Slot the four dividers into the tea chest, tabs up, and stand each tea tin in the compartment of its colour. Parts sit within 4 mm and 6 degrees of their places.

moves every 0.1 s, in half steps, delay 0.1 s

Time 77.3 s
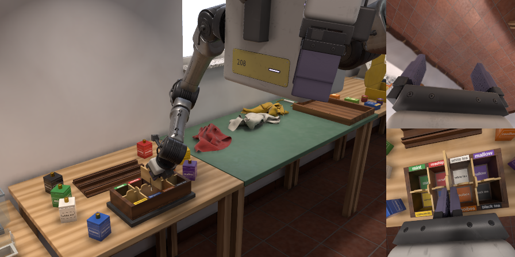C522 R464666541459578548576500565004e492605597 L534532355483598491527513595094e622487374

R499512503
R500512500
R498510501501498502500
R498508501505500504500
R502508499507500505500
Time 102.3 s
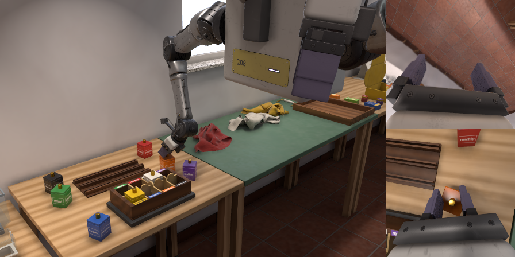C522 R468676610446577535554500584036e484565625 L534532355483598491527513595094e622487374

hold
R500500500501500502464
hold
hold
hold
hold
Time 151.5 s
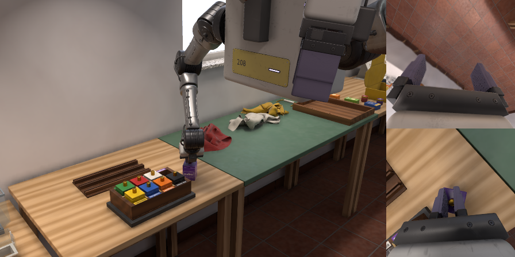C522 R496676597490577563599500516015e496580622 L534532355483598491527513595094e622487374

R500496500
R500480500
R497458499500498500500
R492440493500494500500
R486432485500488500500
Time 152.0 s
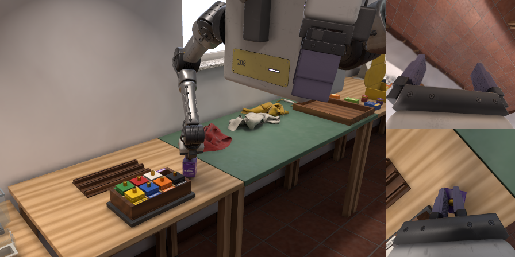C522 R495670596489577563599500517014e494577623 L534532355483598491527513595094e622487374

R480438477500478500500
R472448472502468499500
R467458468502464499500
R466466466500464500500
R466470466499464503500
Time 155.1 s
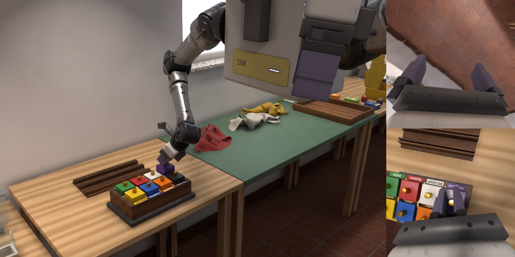C522 R469666568444577531549500587014e484580617 L534533355483598491527513595094e622487374

R500516500
R500508500
hold
hold
R500500500
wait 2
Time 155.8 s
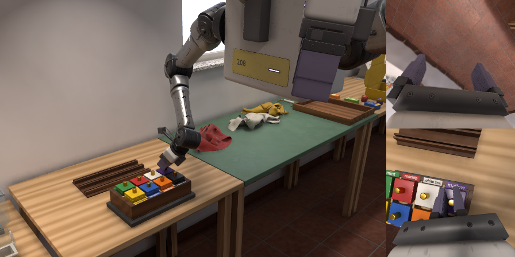C522 R469670568444577531549500587014e486582616 L534533355483598491527513595094e622487374

hold
R500500500500500500510
hold
hold
hold
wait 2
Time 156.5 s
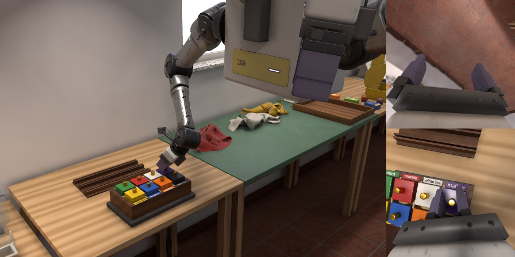C522 R469670568444577531549500587024e486582616 L534532355483598491527513595094e622487374

R505484497500500500536
R513466495
R520450491
R529442486
R536432479
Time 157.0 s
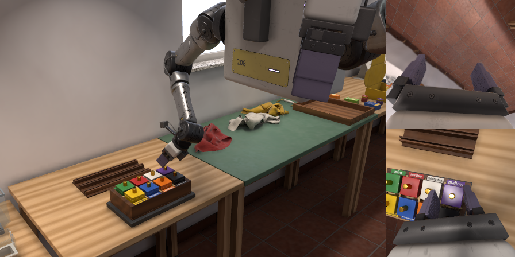C522 R472662566444577531549500587055e485580617 L534533355483598491527513595094e622487374

R541426476
R541426476
R539432480
R530448485
R521464488
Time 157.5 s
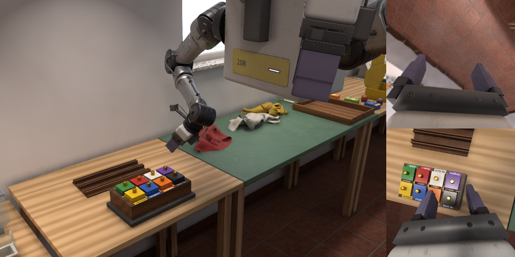C522 R483643561444577531549500587060e486578619 L534532355483598491527513595094e622487374

R509482492
hold
hold
hold
hold
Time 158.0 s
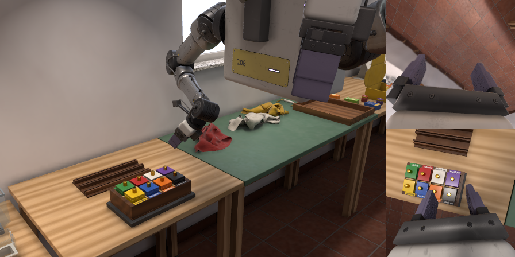C522 R485640560444577531549500587060e487579619 L534532355483598491527513595094e622487374

hold
hold
hold
hold
hold
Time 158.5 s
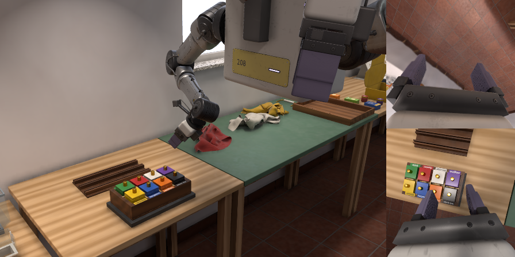C522 R485640560444577531549500587060e487579619 L534532355483598491527513595094e622487374

done
